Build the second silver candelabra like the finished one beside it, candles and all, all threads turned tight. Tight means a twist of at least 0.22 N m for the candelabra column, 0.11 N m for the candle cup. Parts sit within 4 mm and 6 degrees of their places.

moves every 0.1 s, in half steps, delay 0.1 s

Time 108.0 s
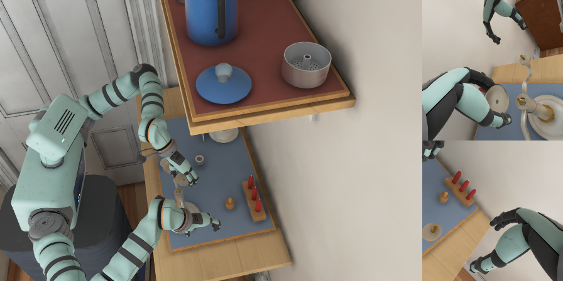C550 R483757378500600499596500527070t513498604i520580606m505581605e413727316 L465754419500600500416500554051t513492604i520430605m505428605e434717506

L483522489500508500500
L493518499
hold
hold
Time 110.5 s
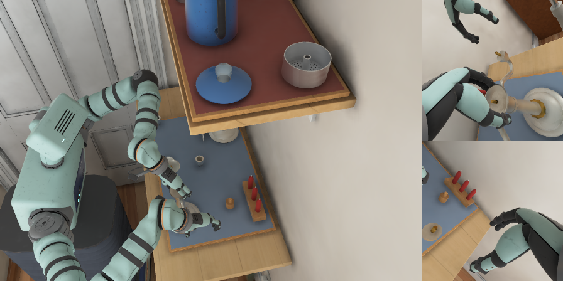C550 R483757378500600499596500527070t513498604i520580606m505581605e413727316 L463764417509599515417499556052t513493604i520430605m505428605e435717498

L497492503t500503500i500497500m500497500
L497474506t500507500i500492500m500493500
R499492504 L499450510497500500500m500495500
R503476514 L497430530496498502500
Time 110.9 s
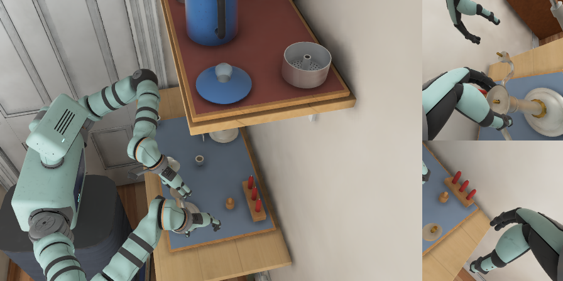C550 R483757378500600499596500527070t513498604i520580606m505581605e413727316 L463761417509599514417499556062t513498605i520424606m505422606e434715500

R512462531 L493420554494498503500
R526464560 L495422572494500503500
R535474585 L495430584494500503500
R535488600 L497436588494498503500
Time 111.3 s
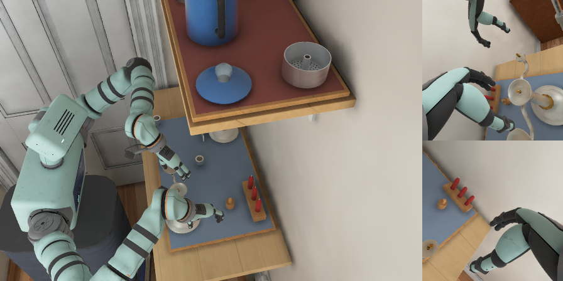C550 R487751387500600499596500527070t513498604i520580606m505581605e423724326 L462744429507599510417500555068t513501604i520421605m505421605e427710514

R530502602e556488575 L494440588496498504500
R520512604501498499500 L494440588496498504500
R511516604 L492442589496498504500
R501522603 L493444592496498504500
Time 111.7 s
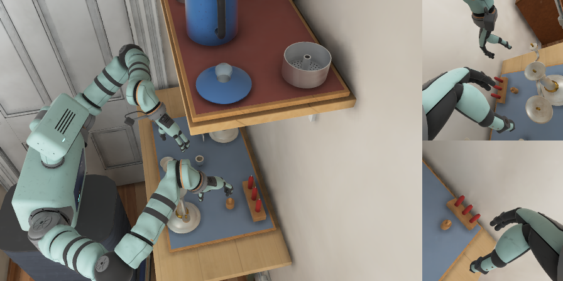C550 R494752410499600499596501528070t513498604i520580606m505581605e434722343 L462731449504600506416500554068t513501604i520421605m505421605e418709529

R494528602 L495448592496498504500
R486532599 L494450591494498503500
R477534597 L494454588494500503500
R466536594 L495468569497500503500
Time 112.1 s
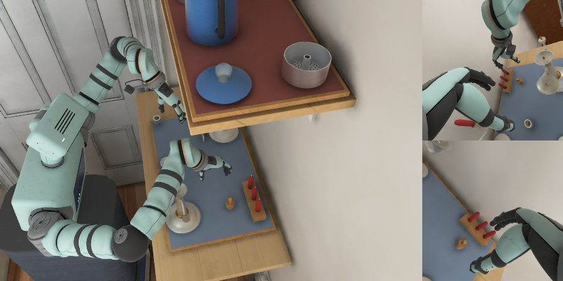C550 R492759433500600499596501528070t513498604i520580606m505581605e440723360 L460721469501600501415501553068t513501604i520421605m505421605e409711541

R459538590 L496482548
R453540582 L496490524
R444540576
R438542571
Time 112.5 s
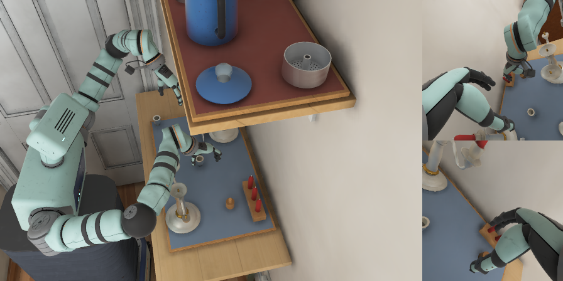C550 R483769453500600499596500528070t513498604i520580606m505581605e442723375 L460717479500600500415500553068t513501604i520421605m505421605e406712544

R432544565
R427546560 L497498497499500501500
R422546556
R422548550
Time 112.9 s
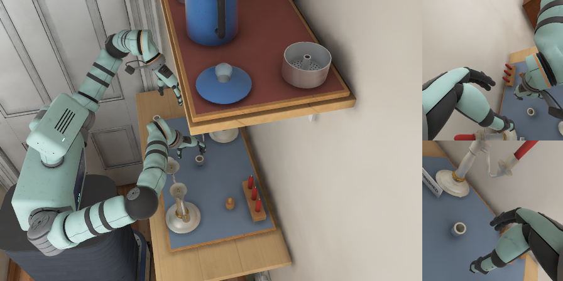C550 R468779468500600499596500528070t513498604i520580606m505581605e442724389 L460717479499600500415500553068t513501604i520421605m505421605e406712544

R422554545
R422558536
R429560529
R451554517
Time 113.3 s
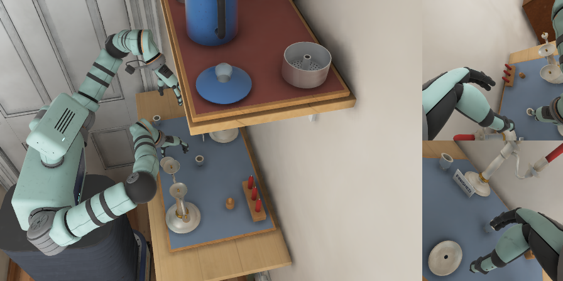C550 R451793477500600499596500528070t513498604i520580606m505581605e439727401 L460717479499600500415500553068t513501604i520421605m505421605e406712543

R473544508
R487524502
R494504497
hold
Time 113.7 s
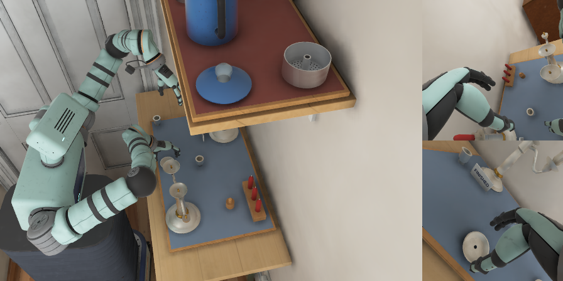C550 R446801480500600500596500528070t513498604i520580606m505581605e439730404 L460717479499600500415500553068t513501604i520421605m505421605e406712543

hold
hold
hold
R500498497 L498496496
L498496493
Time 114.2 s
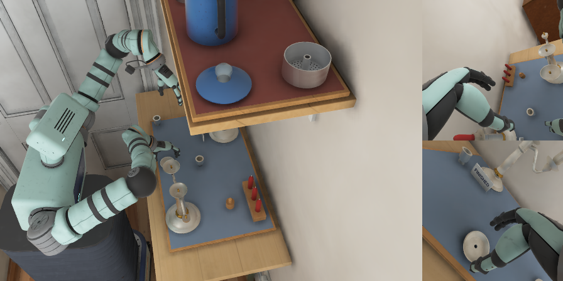C550 R446801479500600500596500528070t513498604i520580606m505581605e439730404 L460717479499600500415500553068t513501604i520421605m505421605e406712543

hold
hold
hold
R497510497501500499500
